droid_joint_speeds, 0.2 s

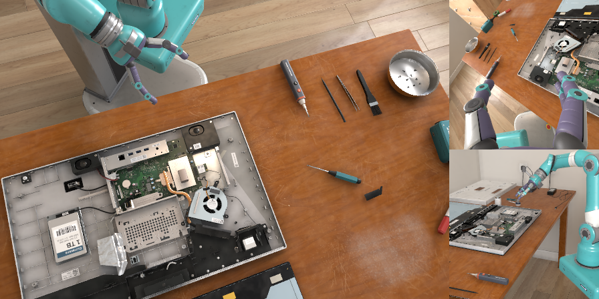R joints 77 -3 106 27 89 -6, 303 -259 1014, 78 6 -62, -19 -93 -33, 96, tips 0 -55 124, 10 56 124, -10 56 124. Torso joints 370. Camera 524 -562 1674, -7 31 -95, 90 43 8

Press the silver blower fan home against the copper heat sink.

[-0.58, 0.02, 0.02, 0.09, -1.22, 1.20, 0.41, 0.000, 0.074, 0.004, 0.000, -0.059, 0.003, 0.000, -0.059, 0.003, 0.000]
